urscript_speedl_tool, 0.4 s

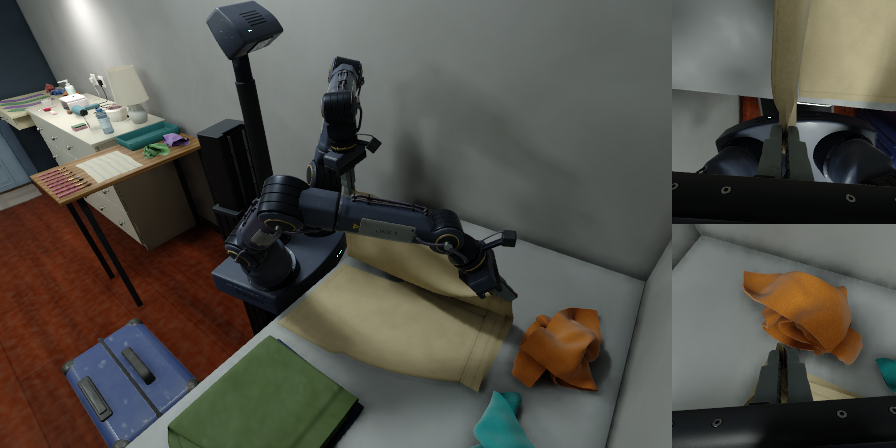R 324 602 550, 66 75 -6, -17 7 -98, 5. L -1 486 839, 5 100 6, -65 8 -76, 4. Base. Camera 1600, -4 58 81, 100 8 0

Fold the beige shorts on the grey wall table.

speedl(in_tool([-0.086, 0.117, 0.006, 0.24, 0.08, 0.22]), a=5) # right
rq_move(239) # right
speedl(in_tool([0.010, 0.111, 0.040, 0.30, 0.00, 0.00]), a=5) # left
rq_move(255) # left
set_base([0.000, 0.000, 0.000])
